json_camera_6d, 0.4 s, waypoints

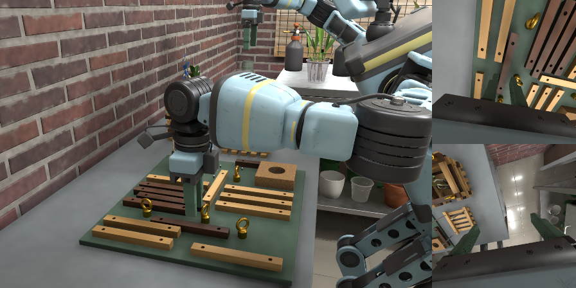R 125 -365 1332, 0 93 36, 29 -35 89, 110. L -42 117 691, 0 93 37, 27 -35 90, 25. Base. Camera 433, 0 -93 -36
{"right": {"position": [0.125, -0.365, 1.332], "rotation": [-0.956, -0.108, 0.271, 0.292, -0.348, 0.891], "gripper": 0.110}, "left": {"position": [-0.042, 0.117, 0.691], "rotation": [-0.963, -0.099, 0.251, 0.269, -0.354, 0.896], "gripper": 0.025}, "base": [0.000, 0.000, 0.000]}

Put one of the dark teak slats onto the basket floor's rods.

{"right": {"position": [0.125, -0.365, 1.332], "rotation": [-0.956, -0.108, 0.271, 0.292, -0.348, 0.891], "gripper": 0.110}, "left": {"position": [-0.044, 0.154, 0.702], "rotation": [-0.961, -0.102, 0.258, 0.278, -0.353, 0.894], "gripper": 0.000}, "base": [0.000, 0.000, 0.000]}
